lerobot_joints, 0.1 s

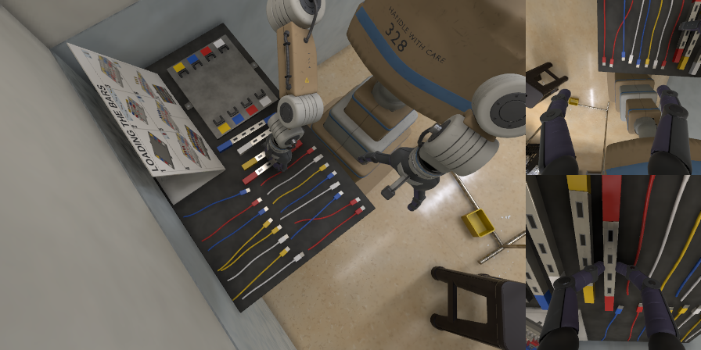R joints 101 -8 -127 62 -58 20 80, 478 -78 19, 9 -1 -100, 9 100 0, 12, tips 0 -20 146, 0 9 147. L joints 139 17 -115 102 -70 41 -98, 373 169 250, 0 0 -100, 0 -100 0, 126, tips 0 75 146, 0 -74 147. Torso joints 437. Base. Camera 675 87 860, -17 -18 -97, -75 66 0
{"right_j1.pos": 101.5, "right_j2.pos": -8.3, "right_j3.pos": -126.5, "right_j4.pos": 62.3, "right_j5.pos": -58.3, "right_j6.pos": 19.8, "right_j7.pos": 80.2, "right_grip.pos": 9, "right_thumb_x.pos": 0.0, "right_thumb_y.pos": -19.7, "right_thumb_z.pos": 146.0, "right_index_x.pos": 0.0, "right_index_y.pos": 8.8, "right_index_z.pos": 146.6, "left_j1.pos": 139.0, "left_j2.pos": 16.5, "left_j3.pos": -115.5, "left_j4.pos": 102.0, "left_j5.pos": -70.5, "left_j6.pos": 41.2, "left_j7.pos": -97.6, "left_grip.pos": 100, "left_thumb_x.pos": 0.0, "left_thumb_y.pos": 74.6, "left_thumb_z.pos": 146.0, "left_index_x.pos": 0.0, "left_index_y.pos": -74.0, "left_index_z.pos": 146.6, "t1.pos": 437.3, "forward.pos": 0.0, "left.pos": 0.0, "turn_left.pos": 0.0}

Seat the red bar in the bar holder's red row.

{"right_j1.pos": 101.5, "right_j2.pos": -8.3, "right_j3.pos": -126.5, "right_j4.pos": 62.3, "right_j5.pos": -58.3, "right_j6.pos": 19.7, "right_j7.pos": 80.2, "right_grip.pos": 0, "right_thumb_x.pos": 0.0, "right_thumb_y.pos": 7.5, "right_thumb_z.pos": 132.3, "right_index_x.pos": 0.0, "right_index_y.pos": -27.0, "right_index_z.pos": 121.8, "left_j1.pos": 139.1, "left_j2.pos": 16.6, "left_j3.pos": -115.5, "left_j4.pos": 102.0, "left_j5.pos": -70.5, "left_j6.pos": 41.2, "left_j7.pos": -97.5, "left_grip.pos": 100, "left_thumb_x.pos": 0.0, "left_thumb_y.pos": 74.6, "left_thumb_z.pos": 146.0, "left_index_x.pos": 0.0, "left_index_y.pos": -74.0, "left_index_z.pos": 146.6, "t1.pos": 437.4, "forward.pos": 0.0, "left.pos": 0.0, "turn_left.pos": 0.0}
